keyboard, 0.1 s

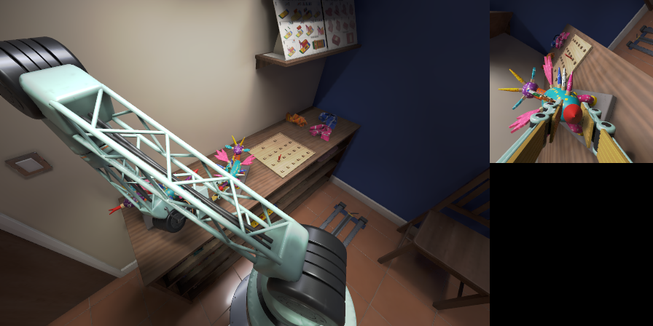R -113 697 545, 47 41 78, 13 85 -52, 36. Camera 832, 0 70 71, 100 0 0

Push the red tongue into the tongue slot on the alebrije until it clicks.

> x1
